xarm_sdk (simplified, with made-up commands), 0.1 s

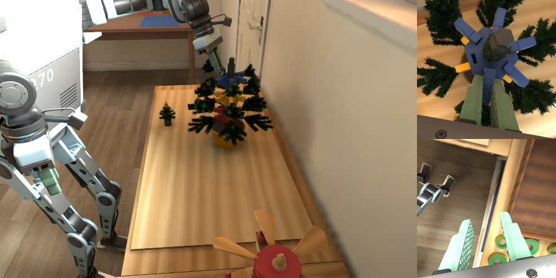R 335 -338 297, 0 1 -100, 68 -74 0, 34. L 548 254 309, 41 -7 -91, -22 -97 -2, 11. Base. Camera 727 -642 700, -19 77 -61, 97 23 0
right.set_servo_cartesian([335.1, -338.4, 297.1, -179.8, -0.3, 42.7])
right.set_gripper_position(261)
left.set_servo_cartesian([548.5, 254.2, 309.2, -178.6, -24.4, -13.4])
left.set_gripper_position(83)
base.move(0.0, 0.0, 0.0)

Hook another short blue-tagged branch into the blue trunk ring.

right.set_servo_cartesian([334.9, -338.8, 297.1, -179.9, -0.4, 42.7])
left.set_servo_cartesian([548.5, 254.2, 302.2, -178.6, -24.3, -13.4])
left.set_gripper_position(0)
